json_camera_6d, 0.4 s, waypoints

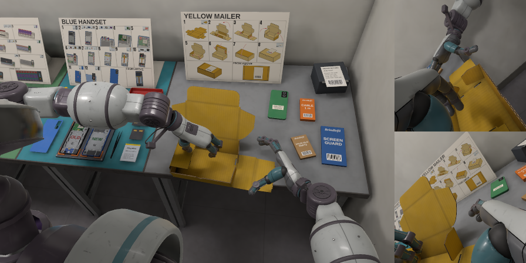R 186 114 1063, -87 7 48, 25 -79 56, 119, tips 21 -44 130, 30 160 131, 6 160 131. L 11 66 1084, 12 44 89, -98 -11 18, 58, tips 21 -19 153, 30 -97 154, 6 -98 154. Base. Camera 986, -10 -60 -79
{"right": {"position": [0.186, 0.114, 1.063], "rotation": [-0.418, -0.612, -0.671, 0.249, -0.788, 0.563], "gripper": 0.119, "thumb": [0.021, -0.044, 0.130], "index": [0.030, 0.160, 0.131], "middle": [0.006, 0.160, 0.131]}, "left": {"position": [0.011, 0.066, 1.084], "rotation": [-0.176, 0.892, -0.417, -0.977, -0.107, 0.183], "gripper": 0.058, "thumb": [0.021, -0.019, 0.153], "index": [0.030, -0.097, 0.154], "middle": [0.006, -0.098, 0.154]}, "base": [0.000, 0.000, 0.000]}

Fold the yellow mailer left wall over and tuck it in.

{"right": {"position": [0.133, 0.116, 1.095], "rotation": [-0.420, -0.614, -0.668, 0.254, -0.787, 0.563], "gripper": 0.119, "thumb": [0.021, -0.044, 0.130], "index": [0.030, 0.160, 0.131], "middle": [0.006, 0.160, 0.132]}, "left": {"position": [0.009, 0.068, 1.090], "rotation": [-0.179, 0.891, -0.417, -0.976, -0.106, 0.191], "gripper": 0.063, "thumb": [0.021, -0.014, 0.154], "index": [0.030, -0.097, 0.154], "middle": [0.006, -0.098, 0.154]}, "base": [0.000, 0.000, 0.000]}
